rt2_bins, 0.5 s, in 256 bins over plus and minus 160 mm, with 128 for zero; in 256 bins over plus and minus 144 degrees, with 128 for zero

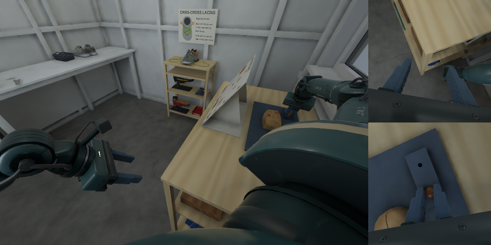R 221 -873 800, 11 -38 -92, -96 -27 0, 15. L 357 -83 889, -6 -64 -77, -99 14 -3, 60. Base. Head -39 39. Camera 96 -54 1230, 60 -49 -63, -63 -78 0

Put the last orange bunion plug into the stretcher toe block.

0 134 143 163 128 128 128 255 128 128 128 128 128 128 116 128 128 128 128 128
